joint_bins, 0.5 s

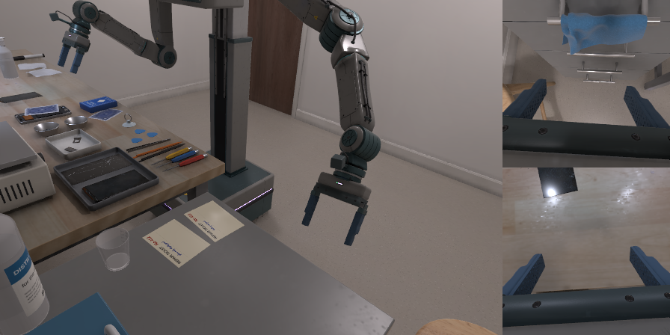R joints -3 1 128 1 -95 0, 483 -240 820, 50 0 -87, 0 -100 0, 110. L joints -18 61 50 115 -31 -71, 363 843 665, 57 11 -81, 0 -99 -14, 100. Torso joints 722. Camera 895 1081 1149, -64 -57 -51, -69 72 5

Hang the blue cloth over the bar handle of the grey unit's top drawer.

done
